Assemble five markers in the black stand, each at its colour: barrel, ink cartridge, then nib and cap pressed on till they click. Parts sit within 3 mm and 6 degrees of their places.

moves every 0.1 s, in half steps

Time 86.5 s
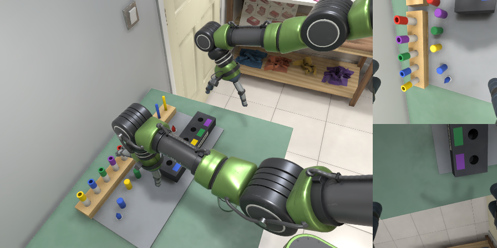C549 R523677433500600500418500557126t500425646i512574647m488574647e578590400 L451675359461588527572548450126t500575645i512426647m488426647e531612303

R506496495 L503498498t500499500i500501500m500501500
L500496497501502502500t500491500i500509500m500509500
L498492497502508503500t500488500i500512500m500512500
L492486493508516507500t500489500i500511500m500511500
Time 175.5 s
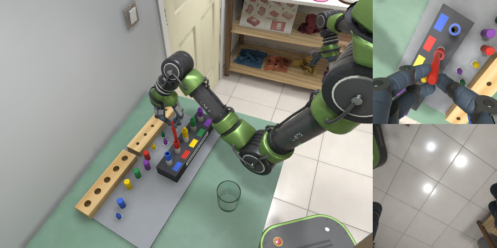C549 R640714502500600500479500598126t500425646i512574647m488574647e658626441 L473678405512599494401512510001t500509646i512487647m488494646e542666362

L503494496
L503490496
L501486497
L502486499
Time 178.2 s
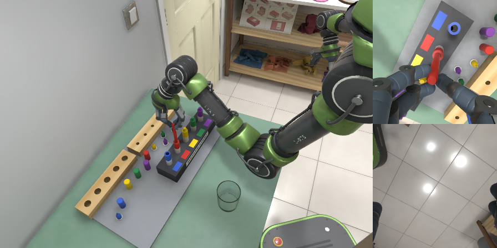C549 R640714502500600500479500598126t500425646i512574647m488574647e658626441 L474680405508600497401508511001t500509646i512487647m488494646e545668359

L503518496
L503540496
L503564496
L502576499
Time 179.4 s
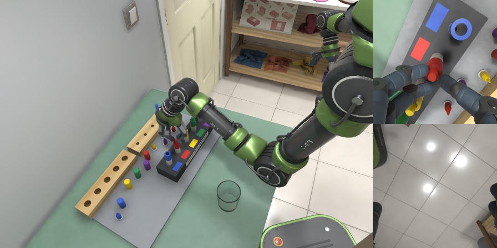C549 R640714502500600500479500598126t500425646i512574647m488574647e658626441 L474701405508600497401509511010t500513645i512483646m488490646e551671354

Li500497500
Li500501500
L502490499i500502500m500497500
L502478499
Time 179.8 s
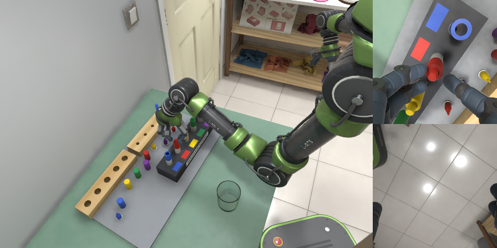C549 R640714502500600500479500598126t500425646i512574647m488574647e658626441 L474700405508600497401508511019t500519646i512482647m488483647e551671354

L495466513
L486458538501498502500
L471460568502496504500t500499500i500501500
L460468596502494504500
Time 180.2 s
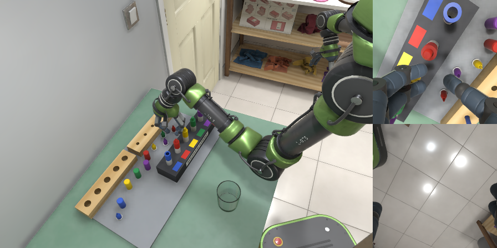C549 R641714502500600500479500598126t500425646i512574647m488574647e658626441 L471694412507600497401507509019t500519646i512483647m488483647e547669358

L451480613502494504500m500501500
L448488624503494505500
L447494627
L447500627504496504500
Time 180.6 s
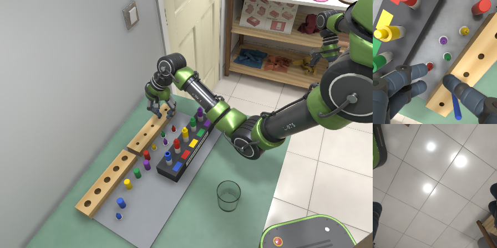C549 R640714502500600500479500598126t500425646i512574647m488574647e658626441 L462693432505600498400506507018t500518646i512483647m488483647e537661371

L449504621504496504500
L454508610504494504500
L462508590
L473508567
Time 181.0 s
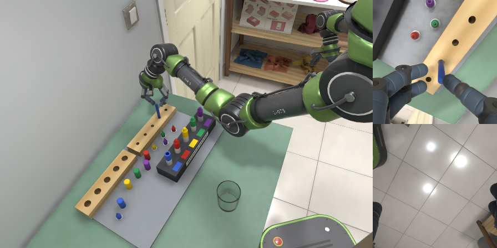C549 R640714502500600500479500598126t500425646i512574647m488574647e658626441 L454694449504600499400504504018t500518646i512483647m488484646e529650384

L483506542502498504500
L493502521
hold
hold
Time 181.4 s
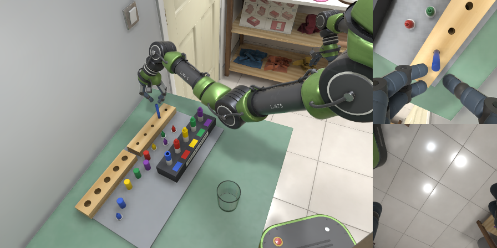C549 R640714502500600500479500598126t500425646i512574647m488574647e658626441 L452695454503600500400503503018t500518646i512483647m488484646e526646388

hold
hold
L501514497
L501530497
L503538496
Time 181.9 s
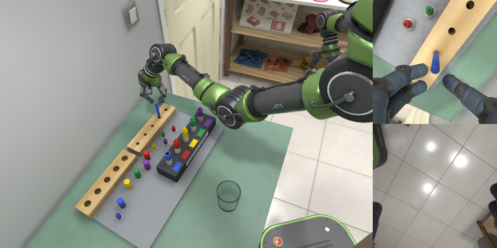C549 R640714502500600500479500598126t500425646i512574647m488574647e658626441 L452698454503600500400503503018t500518646i512483647m488484647e526646388

L504536498t500495500i500504500m500504500
L504524498i500505500m500505500
L502514499t500495500i500505500m500505500
Lt500495500i500505500m500505500
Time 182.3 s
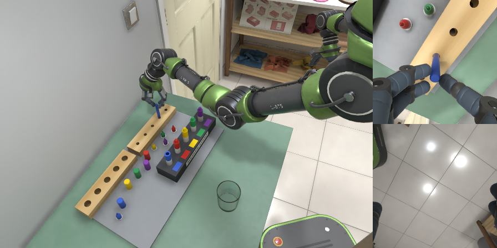C549 R640714502500600500479500598126t500425646i512574647m488574647e658626441 L452703453503600500400503503008t500513646i512488647m488488647e527647388

L502502499t500495500i500505500m500505500
L504498498t500499500i500501500m500505500
L504496498m500505500
L504484498t500497499i500503499m500501500
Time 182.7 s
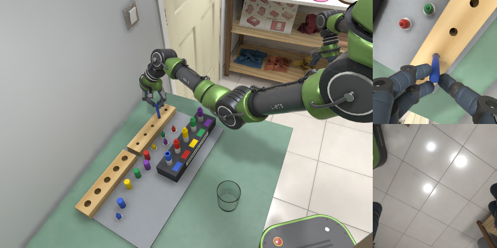C549 R640714502500600500479500598126t500425646i512574647m488574647e658626441 L452703454503600500400503503004t500512646i512488647m488493647e526646388

L503470496t500493498i500506498m500502499
L503442496
L504420489
L510404466499500498500t500496498
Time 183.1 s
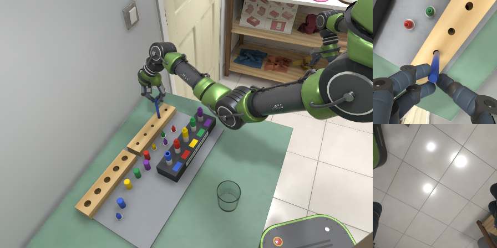C549 R640714502500600500479500598126t500425646i512574647m488574647e658626441 L452694453503600500400503503001t500510646i512488647m488494646e527647388

L517404436
L524414408496500497500
L527428388
L531442378496500497500
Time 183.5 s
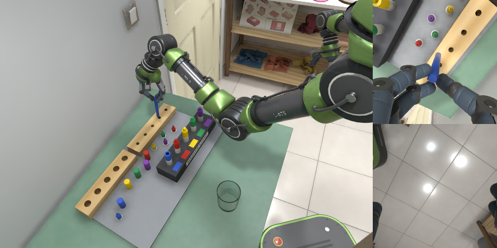C549 R640714502500600500479500598126t500425646i512574647m488574647e658626441 L455680439503600499400503503001t500510645i512488647m488495646e529652382

L532452370
L533462368496502497500
L532468366496502497500
L534476365496500496500
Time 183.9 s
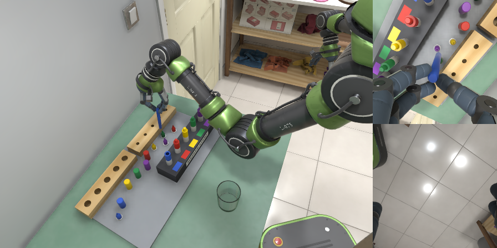C549 R640714502500600500479500598126t500425646i512574647m488574647e658626441 L460674418504600498400504504001t500510645i512488647m488495646e533660371

L532482366
L532490375
L527496388496500497500
L524500412
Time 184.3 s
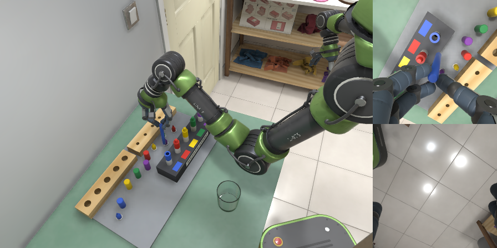C549 R640714502500600500479500598126t500425646i512574647m488574647e658626441 L465673398506600497400506503001t500510645i512488647m488495646e538665361

L516502438
L511502463
hold
hold
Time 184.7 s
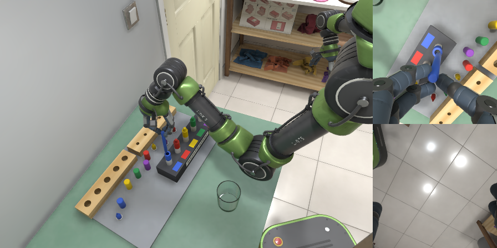C549 R640714502500600500479500598126t500425646i512574647m488574647e658626441 L466674392506600496400507503001t500510645i512488647m488495646e540667357

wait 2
L504500498499500498500
L501506497500500496500
L501510497
L501512497500500496500t500497499i500507497
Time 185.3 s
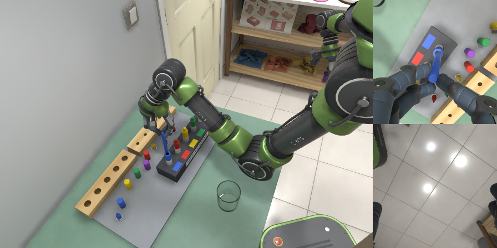C549 R640714502500600500479500598126t500425646i512574647m488574647e658626441 L466675392508600496400508503001t500510645i512488647m488495646e540667357

L503512496
L503512496
L504512498
L502512499
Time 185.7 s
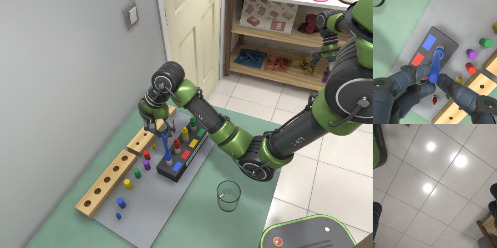C549 R640714502500600500479500598126t500425646i512574647m488574647e658626441 L466677392510599496401510503001t500510645i512488647m488495646e540667357

L502512499
L502510499
L504496498
hold
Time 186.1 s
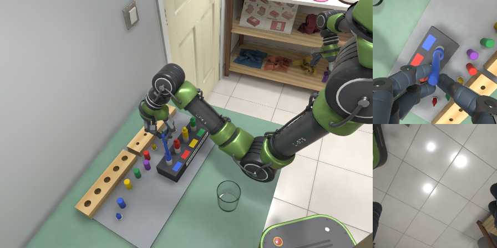C549 R641714502500600500479500598126t500425646i512574647m488574647e658626441 L466678392509599496401510503001t500510645i512488647m488495646e541667356

hold
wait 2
L501498497
L501498497
L501494497
